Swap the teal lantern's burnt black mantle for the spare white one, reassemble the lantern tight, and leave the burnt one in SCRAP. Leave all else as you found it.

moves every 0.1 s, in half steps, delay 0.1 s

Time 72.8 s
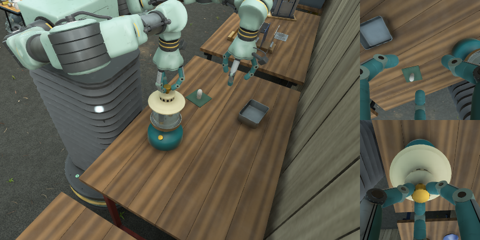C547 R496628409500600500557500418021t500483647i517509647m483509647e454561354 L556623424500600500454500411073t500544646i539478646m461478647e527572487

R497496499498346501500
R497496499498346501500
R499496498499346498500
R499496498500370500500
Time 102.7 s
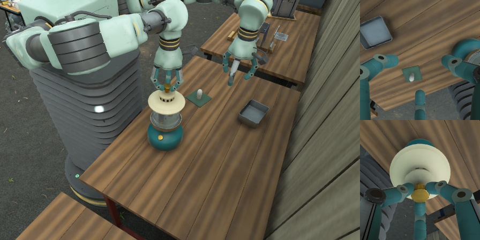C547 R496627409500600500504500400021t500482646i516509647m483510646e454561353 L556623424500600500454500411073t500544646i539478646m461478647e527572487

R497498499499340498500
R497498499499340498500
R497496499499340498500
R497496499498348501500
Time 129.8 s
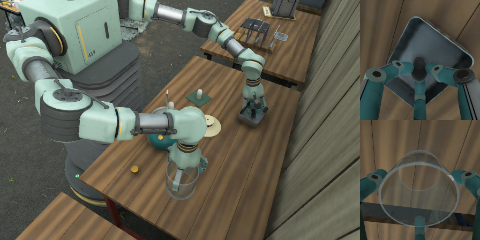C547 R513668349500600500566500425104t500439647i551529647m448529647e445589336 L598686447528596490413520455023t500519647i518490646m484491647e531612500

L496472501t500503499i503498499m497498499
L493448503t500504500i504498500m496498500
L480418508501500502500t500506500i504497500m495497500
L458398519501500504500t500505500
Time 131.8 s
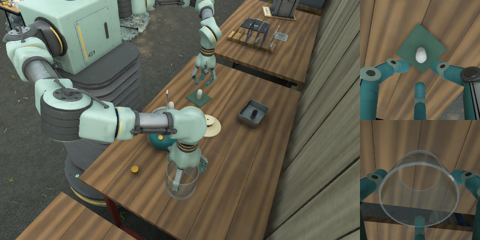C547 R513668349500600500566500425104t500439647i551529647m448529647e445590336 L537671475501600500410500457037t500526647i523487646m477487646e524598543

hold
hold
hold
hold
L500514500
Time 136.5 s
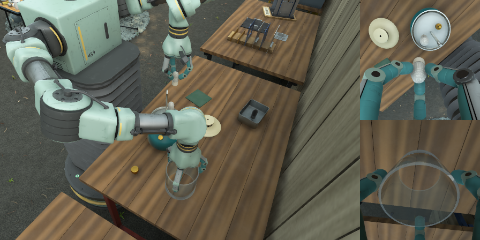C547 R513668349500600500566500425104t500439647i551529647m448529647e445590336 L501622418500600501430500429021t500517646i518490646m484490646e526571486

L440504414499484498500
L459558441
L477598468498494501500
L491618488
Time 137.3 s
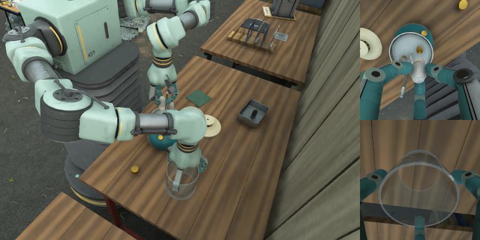C547 R513668349500600500566500425104t500439647i551529647m448529647e445589336 L492643403500600500436500423021t500517646i518490646m484490646e522585466

L499550503e506548498
Le501522497
L500506504
hold
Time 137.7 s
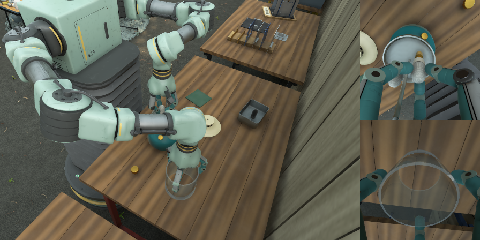C547 R512668349500600500566500425104t500439647i551529647m448529647e445590336 L492649403500600500436500423021t500517646i518490646m484490646e523590466

hold
L499498503
L499504503
L496516501
L496526501
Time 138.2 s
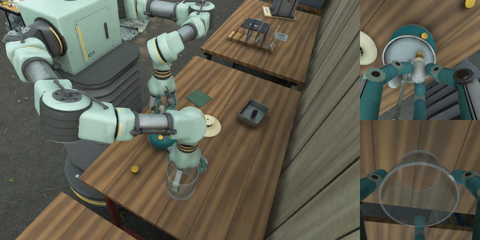C547 R512668349500600500566500425104t500439647i551529647m448529647e445590336 L492650403500600500436500423021t500517646i518490646m484490646e523590466

L497532503
L497526503
hold
hold
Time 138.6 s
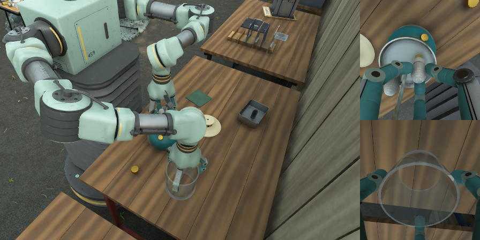C547 R512668349500600500566500425104t500439647i551529647m448529647e445590336 L492655403500600500436500423021t500517646i518490646m484490646e523593466

L499500503
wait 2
Lm503503499
hold
L501500504
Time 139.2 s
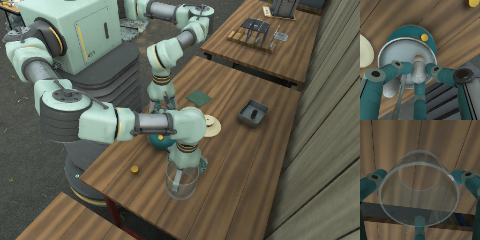C547 R512668349500600500566500425104t500439647i551529647m448529647e445590336 L492655403500600500436500423021t500517646i518490646m484490646e523594466

L502500506
hold
hold
Li496502499m505503498
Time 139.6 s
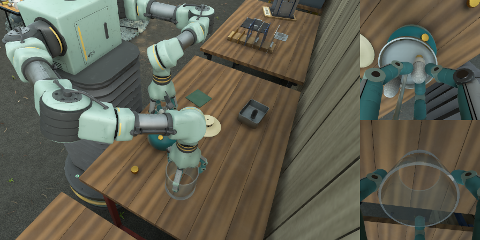C547 R512668349500600500566500425104t500439647i551529647m448529647e445590336 L492655403500600500436500423021t500517646i518490646m484491647e523594466

Lt500496499i496503499
Li496503498
Lt500497499i497502499m504502499
L499500503500498500500t500499499i499500499m501501499
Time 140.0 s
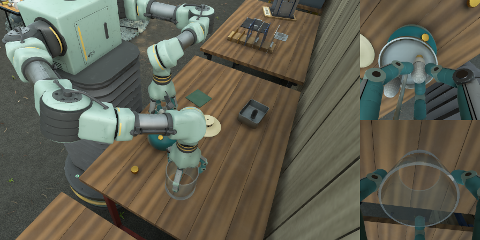C547 R512668349500600500566500425104t500439647i551529647m448529647e445590336 L492655403500600500436500423021t500517647i518490646m484491647e523594466

Lt500501500i501499500m499500500
L499498503t500502500i502499500m498499500
L499492503500500500500t500503500i503498500m497498500
L499470503t500504500i504498500m496498500
L499442503t500513500i510494501m490494500
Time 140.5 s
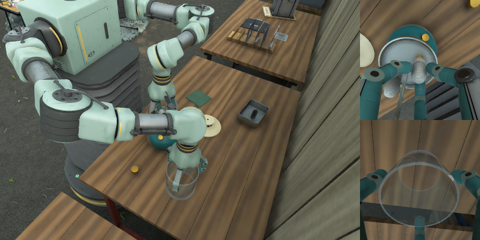C547 R512668349500600500566500425104t500439647i551529647m448529647e445590336 L492655403500600500437500423026t500519647i520489646m482490647e523594466

L499404503t500520500i517490501m484490500
L502374506t500520500i517490500m483490500
L521362515t500513500i510494500
L545368527e500414543
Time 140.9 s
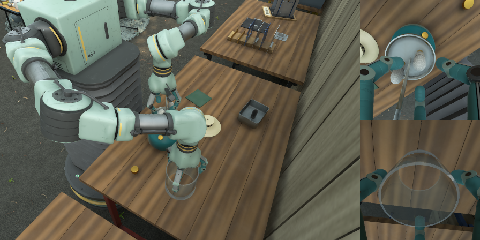C547 R512668349500600500566500425104t500439647i551529647m448529647e445590336 L492642403500600500437500423066t500541647i537479647m465480647e522582467

L581404545e513442566
R498492505 L607446558
R496474517 L623498565
R492448529 L623542565
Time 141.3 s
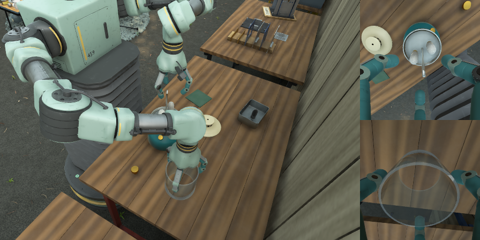C547 R512668349500600500566500425104t500439647i551529647m448529647e445589336 L501628408500600500437500423073t500545647i538478647m462478647e524575475

R487414548 L616574559
R481388561 L607596556
R479370571 L601606554
R478362575 L601612554
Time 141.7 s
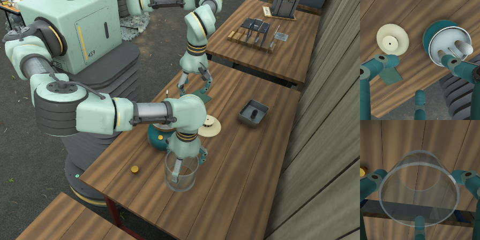C547 R511659354500600500566500425104t500439647i551529647m448529647e444583336 L519636417499600500437500423073t500545647i538478647m461478647e528580487

R479360577 L599614553
R479360577 L595618550
R477362578 L580620543
R477362576 L564622535
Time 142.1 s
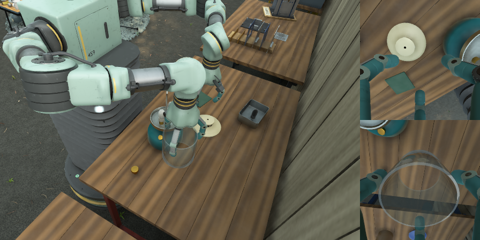C547 R508639365501600500566499425104t500439647i551529646m448529647e443571339 L534653424499600500437500423073t500545647i538478647m461478647e531590495

R477362578 L539612523
R477362576 L520596513
R476364581 L509566507
R473372588
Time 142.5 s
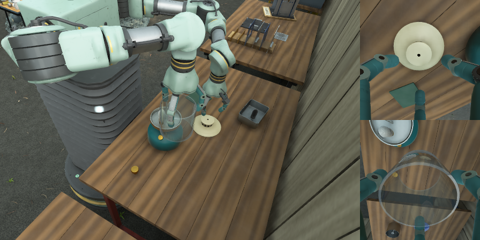C547 R505619376500600499566499425104t500439647i551529646m448529647e442558344 L543671429499600501437500423073t500545647i538478647m461478647e532600497

R469404605
R464446620
R463500627
R467544621
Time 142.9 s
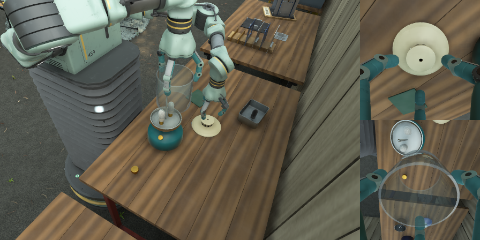C547 R501603393500600499566499425104t500439647i551529646m448529647e443548354 L543676429500600500437500423073t500545647i538478647m461478647e532603497

R473580599
R480602573
R485614543
R489618522
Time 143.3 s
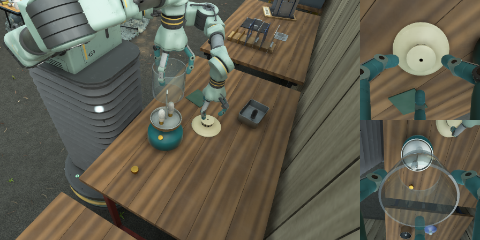C547 R497614407500600499566499425104t500439647i551529646m448529647e451554356 L543676429500600500437500423073t500545647i538478647m461478647e532603497

R493622509 L496496500
R494620502
R496610501
R496592501
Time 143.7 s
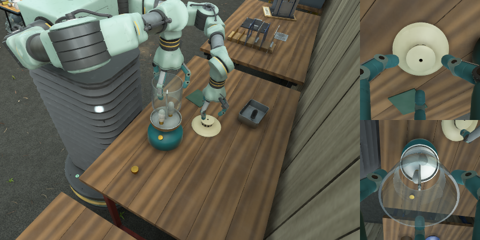C547 R497630409500600499566499425104t500439647i551529647m448529647e455562354 L543676429500600500437500423073t500545647i538478647m461478647e532603497

R496562501
hold
hold
hold
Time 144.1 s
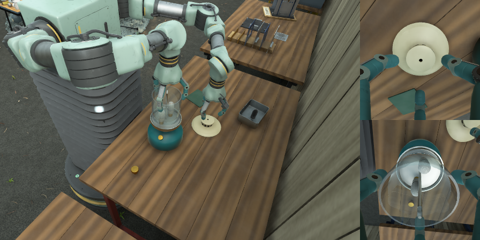C547 R496643409500600500566500425104t500439647i551529646m448529647e457570353 L543676429500600500437500423073t500545647i538478647m461478647e532603498

hold
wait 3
R497498497 L497496497
hold
hold
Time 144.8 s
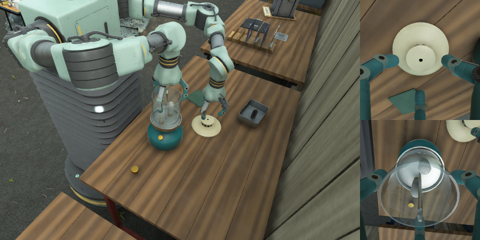C547 R496643409500600500566500425104t500439647i551529646m448529647e457570352 L543676429500600500437500423073t500545647i538478647m461478647e532603497

hold
hold
hold
R500504500
R502514499
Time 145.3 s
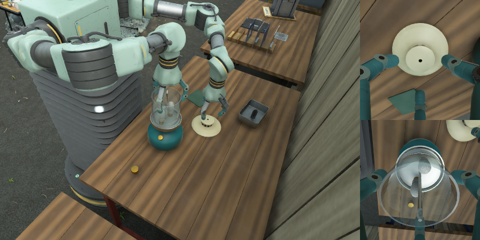C547 R496643409500600500566500425104t500439647i551529646m448529647e457570352 L543675429500600500437500423073t500545647i538478647m461478647e532603497

R502522499
R500524500
R498516501
hold
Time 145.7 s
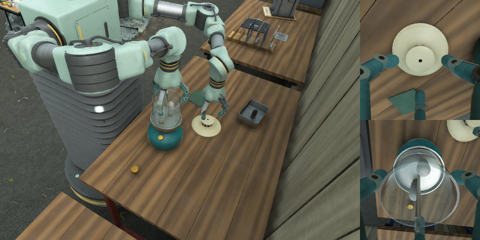C547 R497647409500600500566500425104t500439647i551529646m448529647e458572352 L543675429500600500437500423073t500545647i538478647m461478647e532603497

hold
hold
L498514501e498524494
L497532499e497530493
L497550499e495542493
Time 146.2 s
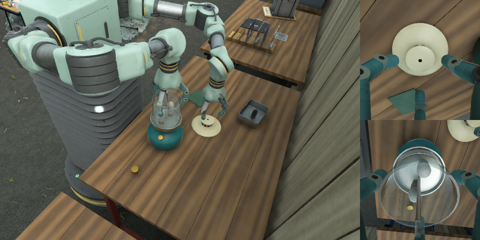C547 R497647409500600500566500425104t500439647i551529646m448529647e458573352 L543676429500600500437500423073t500545647i538478647m461478647e532604497

L497558499
L498556501
L498548501
L498532501
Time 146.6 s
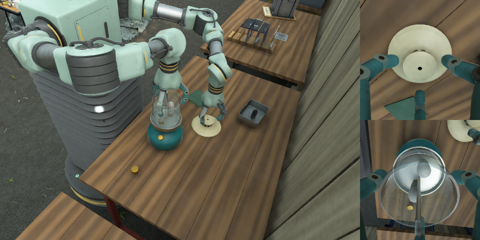C547 R497647409500600500566500425104t500439647i551529646m448529646e458573352 L543684428500600500437500423073t500545647i538478647m461478647e531609496

hold
hold
hold
Rm518493499
